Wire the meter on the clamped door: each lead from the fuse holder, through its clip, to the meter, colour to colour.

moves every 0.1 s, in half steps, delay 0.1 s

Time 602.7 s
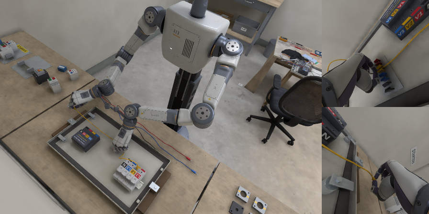C549 R407722420440580500435451442000t518536607i519555608m506545562r490543556l478542551e466695517 L482729366517598488558500582000t518460606i519450607m507455563r490457556l478459551e568660377

hold
R500500500
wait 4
R506500495
R511500492
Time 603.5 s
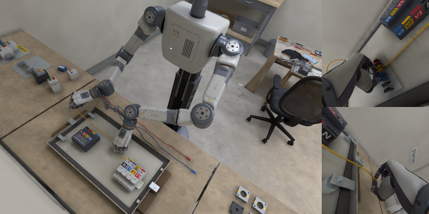C549 R407722420440580500435451442000t518536607i519555609m506545562r490543556l478542551e466695517 L482729366517598488558500582000t518460606i519450607m507455563r490457556l478459551e568660377

Lt500497498i500502498m500500502r500501502l500501501
R505498496 Lt500503500i499494500m500500504r500501504l501502505
Lt500507500i499489500m500503508r500502508l501503506
Lt500508501i499489501m499501509r500501505l501501506
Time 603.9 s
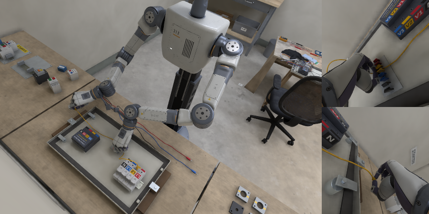C549 R409722419440580500435451442000t518536607i519555609m506545562r490543556l478542551e467695516 L482729366517598488558500582000t517463606i519444607m507456567r490458560l479461555e568660377

Ll500500504
L500498500t500502500i499498500r500500502l500500503
R503498498 L500490500
R506496495 L500478500i500501500m500500501r500500502
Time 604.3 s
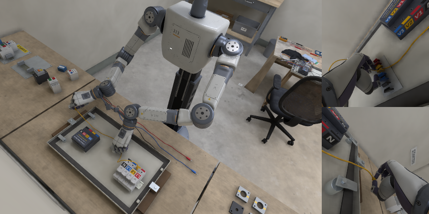C549 R409722419440580500435451442000t518536607i519555609m506545562r490543556l478542551e467695516 L482729366517598488558500582006t517468606i518438608m506456573r490459564l479461559e568659376

R511492492 L500458500
R516488488497500500500 L503442500r500501501
R522480486491504494500 L518434504499500498500r500501501e515466477
R527470483480510490500 L539436509496500495500
